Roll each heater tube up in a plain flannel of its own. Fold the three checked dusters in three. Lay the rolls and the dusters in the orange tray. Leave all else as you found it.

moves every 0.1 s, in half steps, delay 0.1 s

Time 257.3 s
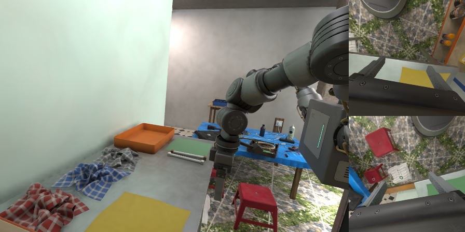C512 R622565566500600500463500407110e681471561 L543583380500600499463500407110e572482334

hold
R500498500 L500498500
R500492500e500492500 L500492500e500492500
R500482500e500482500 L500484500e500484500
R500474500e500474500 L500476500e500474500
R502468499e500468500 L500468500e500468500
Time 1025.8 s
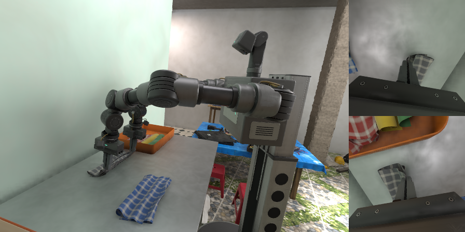C512 R451602482490599503595510471003e491509526 L436602432490599503405490529003e493512401

R484458506500500498500 L484458506
R482450508 L480448508500500498500
R482448506500500498500 L480448506
R484450506 L484450506
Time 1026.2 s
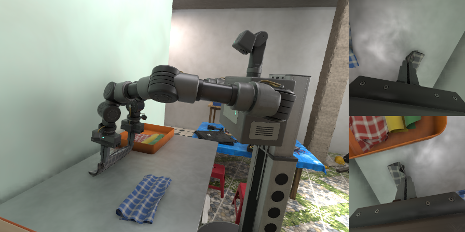C512 R448592484491600503595510471003e492503526 L432592433491600503405491529003e493506408

R486456506500498498500 L490456504498500500500
R490464508 L500462504498498498500
R494468510500496498500e506474500 L508468508500496498500
R498470516500492498500 L518470512500490498500e506470492
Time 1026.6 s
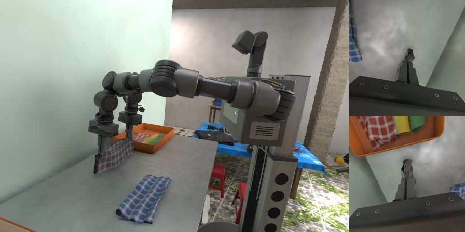C512 R445584485492600503596509472003e493499525 L430584434492600503405491529003e493503412

R502468522500486498500 L528470516500488498500
R506468528500484498500 L536466523500484498500
R506470530500482498500 L540468529500482496500
R507472532500480496500 L546472531500480496500e508466492
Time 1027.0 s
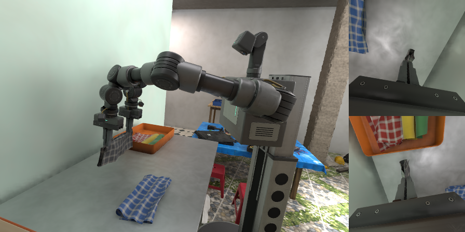C512 R445577490493600502598507481003e494492531 L436577438493600502402492518003e495495408

R507474534500478496500 L547474533500478496500e512456494
R509474536500478498500 L549474533500476496500e512460496
R509474534500476498500 L549476533500478498500e508472498
R509478534500478498500 L546478531500480498500e508476500
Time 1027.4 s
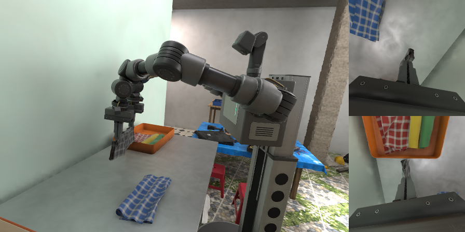C512 R447571497495600501600505497003e495487538 L446571445495600500400495502003e497488407

R508482530500480498500 L542482529500480496500e510474504
R508486526500484498500 L536484527500482496500e508478506
R508486522500486498500 L532488523500486498500e508480506
R506490516500490498500 L522490514500490498500e508482504
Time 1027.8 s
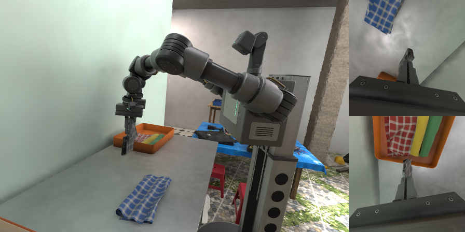C512 R448568503496600500599504511003e496483544 L454567451496600500401496489003e499483408

R504494510500492498500 L516494508500492498500e506486504
hold
R500500502
hold
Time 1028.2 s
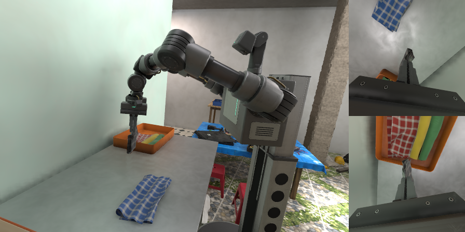C512 R449566505497600500599503516003e497482545 L457566453497600500401497484003e500481409

hold
hold
hold
hold
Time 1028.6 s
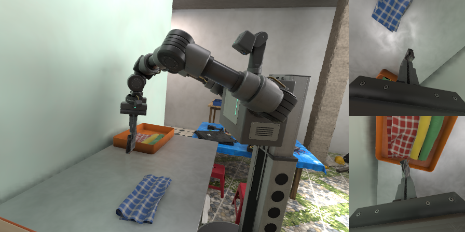C512 R449567506497600500599503516003e497482545 L457566453497600500401497484003e500481409

hold
hold
hold
hold
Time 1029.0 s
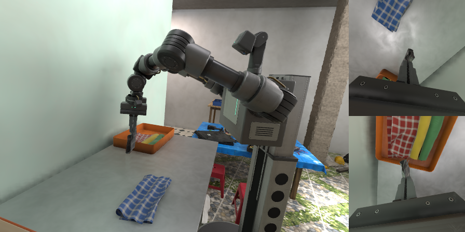C512 R449567505497600500599503515003e497482545 L457567453497600500401497484003e500481409

B500500493
B500500479
L500498504 B500500463
R500500506 B500500449
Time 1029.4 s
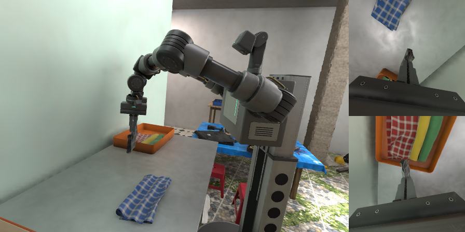C512 R450566511497600500599503512003e501482551 L456567458497600500401497488003e496481415

R500500508 B500500438
L502500504 B500500431
R502498502 L502500502 B500500428
B500500430
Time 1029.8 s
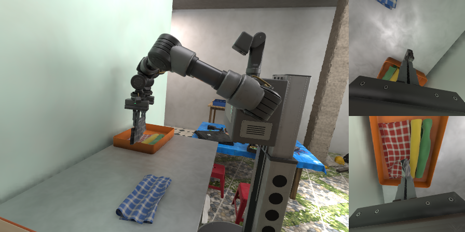C512 R460567540497600500600503493003e518482570 L456567487497600500400497507003e487481438

B500500435
B500500444
B500500456
R499500496 L499500496 B500500470
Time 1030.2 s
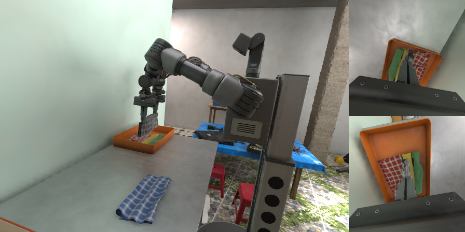C512 R473566563497600501597503477003e533482581 L460566512497600500403497523003e483481454

R498500494 L498500494 B500500485
R498500495 L498500495
hold
hold
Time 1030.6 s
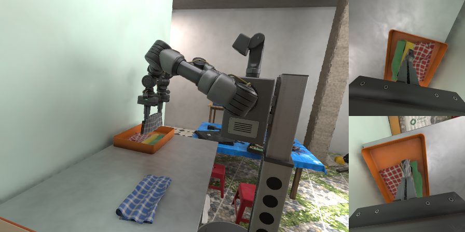C512 R478567570497600501596503471003e538483585 L462567519497600501404497529003e482481461

hold
hold
hold
hold
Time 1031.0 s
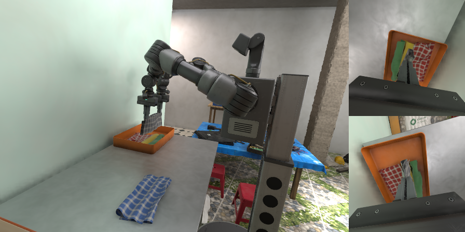C512 R478567570497600501596503471003e538483585 L462567519497600501404497528003e482481461

hold
hold
hold
hold
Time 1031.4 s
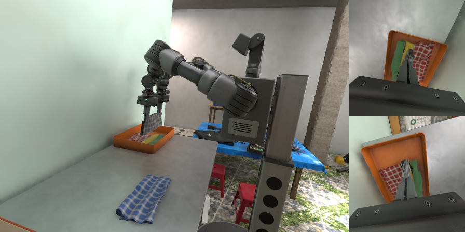C512 R478567570497600501596503471003e538483585 L462567519497600501404497528003e482481461

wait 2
R503504497 L503504497499500498500
R506512493499500498500 L506512493
R510520489497500495500 L509520487498502496500
R511526486497502495500 L511526486497502495500
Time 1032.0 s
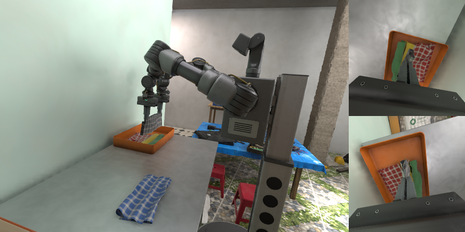C512 R479568569498600501596502472003e538484585 L463568518498600500404498528003e481482460

R509528487499502494500 L509530487
R507528490 L507528490498500496500
R500528496499500498500 L500526496
R494526501 L493526499
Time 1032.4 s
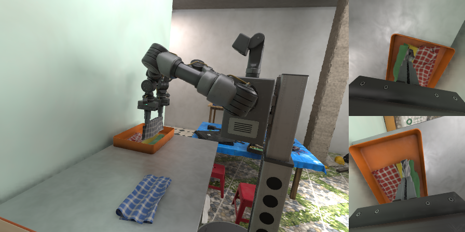C512 R480574566502600500596498471003e536488584 L465574515501600499404501529003e479486459

R486524504 L486524504
R483524506 L483522506
R481522507 L479522507
R478520506501500502500 L479520507
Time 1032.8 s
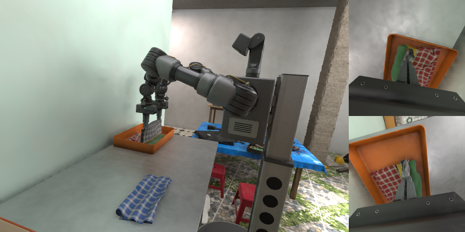C512 R478579567502600499596498471003e534491583 L462579516501600499404502529003e478489460

R475518507502500504500 L477518506502500504500
R473516508502500504500 L473516508
R473516508502500504500 L471516509502500504500
R473516508502500504500 L473516508502502504500
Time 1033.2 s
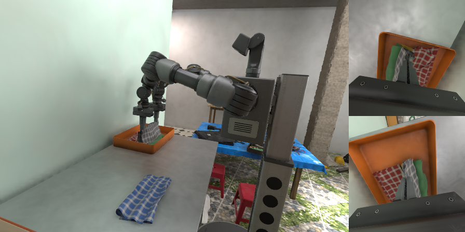C512 R472583568500600500596500471003e530496578 L456583518500600500404500529003e478494464

R471518509503500505500 L473518508503502505500
R471518509503500505500 L473518508503500505500
R473520508501500506500 L471520509501500506500
R471518509502502508500 L471520509501500506500
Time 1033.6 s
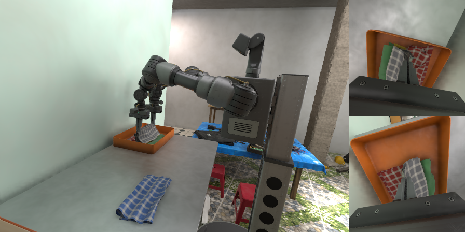C512 R466587570497600501596504471003e528501575 L450587520496600501404496529003e479498467

R472520511503502507500 L474518510503500507500
R473518508503500507500 L473516508503500507500
R474516505502500508500 L472518506502500508500
R475516507502500508500 L475518507502500508500
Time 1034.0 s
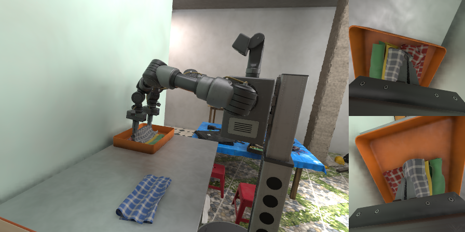C512 R460591572491600503595509471003e526505572 L444591521492600502405492529003e479502469

R476518509503500507500 L477516508502500508500
R477516508503500507500 L477516508503500507500
R480516505502500508500 L478516506504500509500
R480514505502500510500 L480514505504500509500
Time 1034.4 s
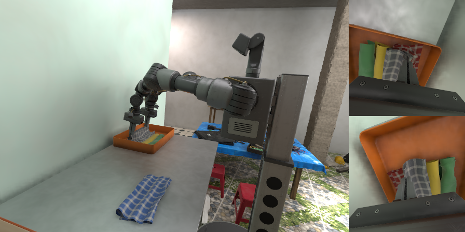C512 R455595574486599504595514471003e525509570 L439595523486599504405486529003e479505470

R481514507502500510500 L480512505502500508500
R483514506503500507500 L483512506502500508500
R483514506503500507500 L485514507502500510500
R485512505503500507500 L485514505504500509500
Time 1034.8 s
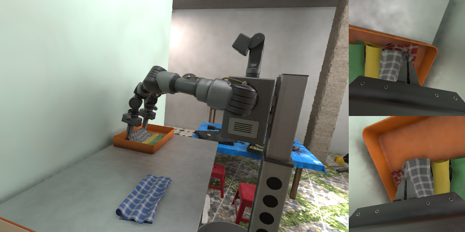C512 R451598575481598506594520472003e525512570 L436598524481598505406481528003e480507471

R486512504502500508500 L486512502503500507500
R488512503502500508500 L488512503502500508500
R490512502502502508500 L488512503502500508500
R490512502502500508500 L491514504503500505500
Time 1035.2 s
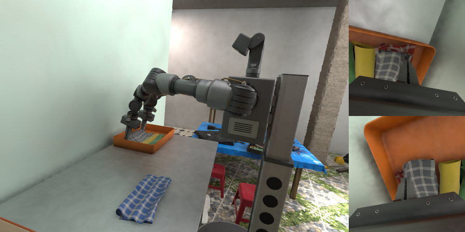C512 R448601576475597507592526472003e525515571 L432601525475596507408474528003e479510471

R490512502503500505500 L492512502503500505500
R492512502503500505500 L492512502501500506500
R494510501 L494510501
R496508502500500504500 L496506502502500504500
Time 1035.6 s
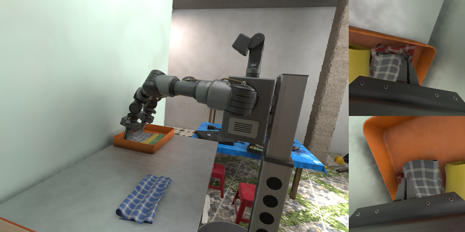C512 R446603576472596509591530472003e525516572 L431603526471595508409470528003e479512471

L498502501
hold
hold
hold
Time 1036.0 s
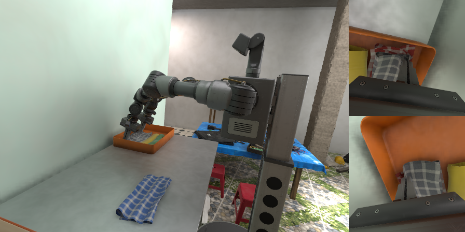C512 R446604576470595509591531472003e525517573 L430604526470595509409469527003e479512470

R498500501501500502510 L498500501500500500510
R496500502502500504513 L496500502501500502513
R495498503502500504500 L496500502500500504500
R495498503502500504514 L495500503501500506505
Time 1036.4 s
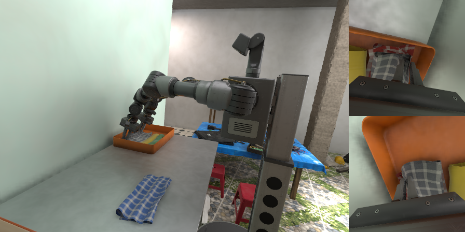C512 R445605577469594509590533472014e526517573 L430604526469595509409468527016e479513471

R494498501502500504500 L495498503
R494498501502500504506 L494498501502500504506
R494498501 L492498502
R495498503501500502505 L492496502502500504505
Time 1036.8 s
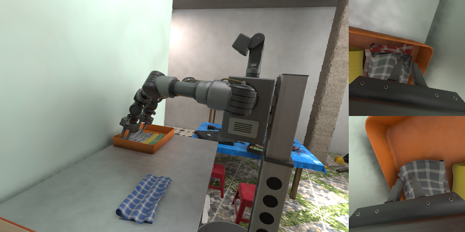C512 R444604577466594510589535473027e526517573 L428604526466593510410464527027e479513470

R495496503500500504500 L495496503
R495496503 L496496502502500504500
R496494502502500504500 L498494501
R497492499502500504500 L498490501502500504500
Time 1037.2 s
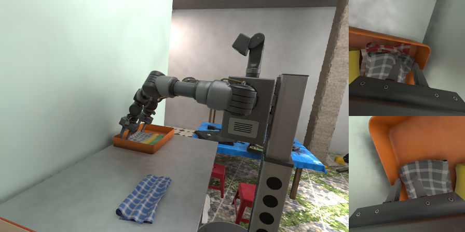C512 R443603578464593510589537473032e526517574 L427603527464593511411462527032e479513470

R497486499502500504500 L498488501502500504500
R500484500502500504500 L498486501500500504500
R500484500 L500482500
R500482500499500503500 L500480500501500502500
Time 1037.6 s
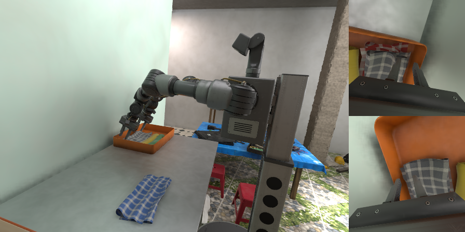C512 R442600577462592512588540473032e527514576 L427600527461592511412460527032e478510469

R502476499 L502478499
R504472500500500500500 L505474497
R510468498501500497500 L510466498499500498500
R514462496500500496500 L511460495498500496500
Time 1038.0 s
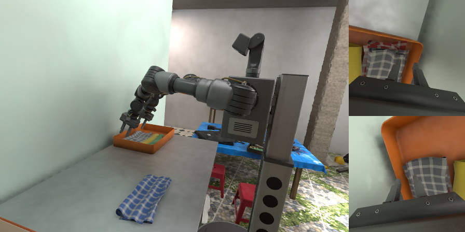C512 R443596577461591512587540473032e527511577 L427596527461591512412459526032e478507468

R514462496498500496500 L513462494
R514466496498500496500 L514466496499500498500
R510474498 L512476497498500496500
R507482497 L506482499
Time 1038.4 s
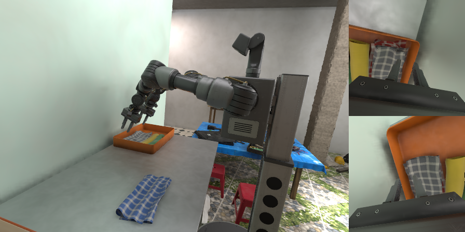C512 R446588577463592511588538473032e529505579 L430588526463592511412461527032e478501466

L504492498
L502498499
R500500500
hold
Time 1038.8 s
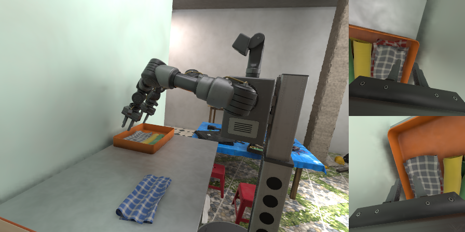C512 R446586576464593511589538473032e529503580 L431586526464593510411462527032e478500466

R502500499
R506500495499502498500 L503498497500502500500
R514498487499506498504 L507498492499506498504
R525498473498510496500 L511498486498510496500
R535498462496514495500 L517498479496514495500
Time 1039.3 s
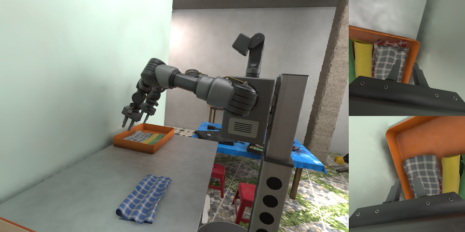C512 R448586574465593511588537470032e530502580 L432586525465593511412463530032e477499463

R545498450495518494500 L521498475495518494500
R554498444494522492504 L526498470494522492504
R561498437494526492500 L531500466494526492500
R567498430491528491500e498488492 L531498462494528492500
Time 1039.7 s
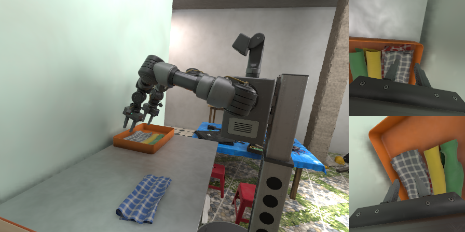C512 R458586564471595512584531456040e530501580 L437586519471595512415469544040e475495456

R570498423491528491500e496488486 L532498459491528491500
R573498420490530489504e494482478 L534498458490530489504
R574498422492530488500e492472468 L536498459490530489500e497476466
R574498422492530488500e493464461 L534498458493530490500
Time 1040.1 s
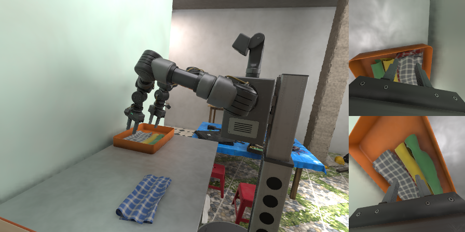C512 R473586548480597512575523437044e529496576 L443586510480597512425478563044e473491448

R573500424492530488500e494468463 L534498458493528490500
R569500426490528489504e494480468 L533498461491528491504
R564500433491526491500e495482469 L530498464491526491500
R558498440493524490500e496484471 L528498470493524490500
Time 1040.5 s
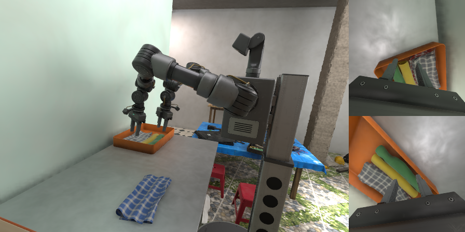C512 R487585533488599510563515424048e528492571 L450585503488599510437485576048e473488443

R551498448494520492500e494496478 L523498474495520494500
R541500455495516494504e495502485 L518500476496516495504
R530500469496512495500 L513500485496512495500
R518500483 L509500491e497506493
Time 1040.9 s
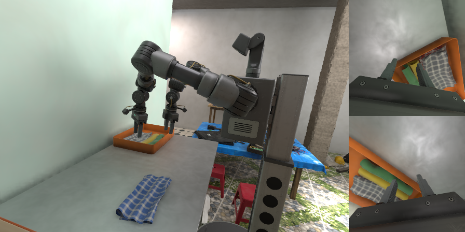C512 R498585521495600507550508414052e527490565 L455585496495600507450492586052e472486439

R509500491499502498500 L505498496499502498500
R503500497
hold
hold
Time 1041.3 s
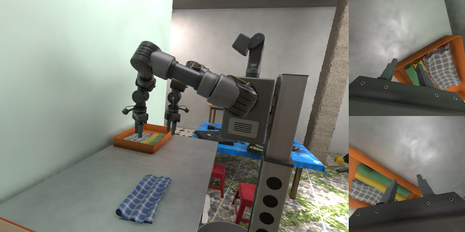C512 R500585519496600506548507413052e527490565 L456585495497600506452493587052e472487438

hold
B500500505
B500500515
B500500528
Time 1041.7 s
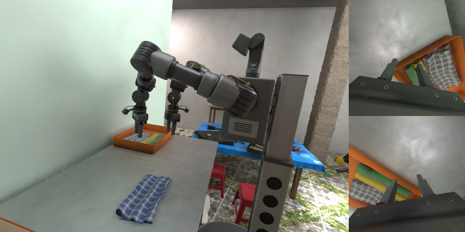C512 R500585519496600506549507413052e527490565 L456585495497600506451493587052e472487438

R498500496 L498500496 B500500539
B500500548
L500500496 B500500556
L501500497 B500500565
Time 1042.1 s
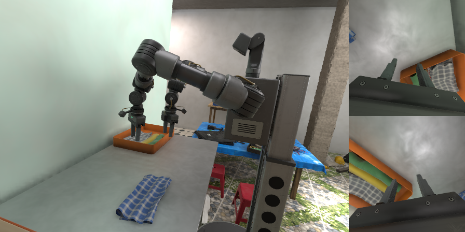C512 R495585508496600506558507419052e518490556 L454585479496600506442493581052e477487424

R501500498 B500500571
B500500575
B500500579
B500500580
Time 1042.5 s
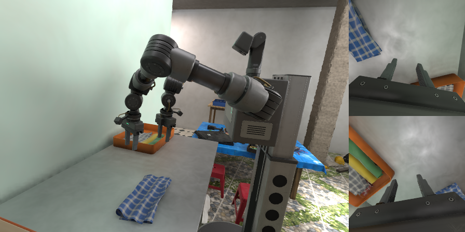C512 R490585482495600505575507434052e499491530 L457585444495600505425493566052e494487392

B500500580
B500500578
B500500576
R500498500 B500500571
